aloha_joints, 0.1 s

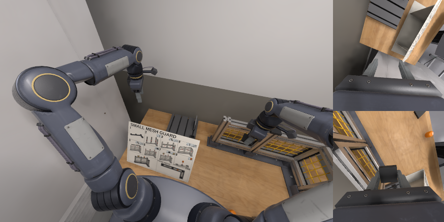R joints -11 21 -18 99 -16 59 113, 450 -279 298, 0 0 -100, -93 37 0, 47. L joints 21 20 25 82 -29 83 -64, 475 311 401, 0 0 -100, -95 -32 0, 60. Torso joints 578. Base. Camera 47 24 839, 63 20 -75, 31 -95 0
[0.371, 0.341, 0.445, 1.424, -0.501, 1.443, -1.119, 0.54, -0.191, 0.374, -0.320, 1.736, -0.275, 1.029, 1.980, 0.43, 0.578, 0.000, 0.000, 0.000]

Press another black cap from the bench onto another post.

[0.372, 0.341, 0.445, 1.424, -0.500, 1.443, -1.119, 0.54, -0.235, 0.433, -0.271, 1.595, -0.264, 1.137, 1.924, 0.34, 0.578, 0.000, 0.000, 0.000]
